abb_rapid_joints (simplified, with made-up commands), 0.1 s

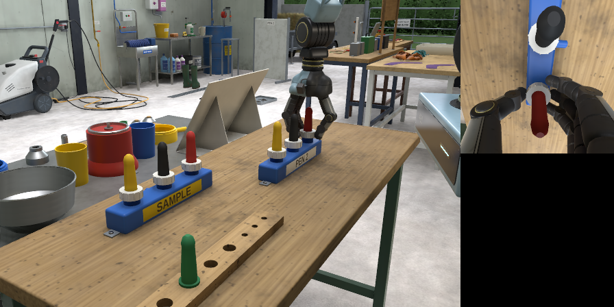R joints 52 34 0 120 0 26 -34, 402 -438 79, 0 0 -100, 95 -31 0, 41, tips 0 -31 176, 30 24 177, 0 33 179, -30 25 177. Torso joints 565. Base. Camera 349 837 425, 21 -93 -31, -98 -22 0
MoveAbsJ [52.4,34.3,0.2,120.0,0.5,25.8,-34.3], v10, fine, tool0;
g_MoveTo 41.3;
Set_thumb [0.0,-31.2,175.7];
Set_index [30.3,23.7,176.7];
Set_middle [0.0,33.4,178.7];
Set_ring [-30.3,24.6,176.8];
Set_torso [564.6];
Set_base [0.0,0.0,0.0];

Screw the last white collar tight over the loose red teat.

MoveAbsJ [45.4,34.6,-7.8,119.9,9.7,26.3,-12.7], v400, fine, tool0;
g_MoveTo 25.9;
Set_thumb [0.0,-25.1,174.4];
Set_index [30.3,23.8,176.6];
Set_middle [0.0,23.3,176.6];
Set_ring [-30.3,24.8,176.7];
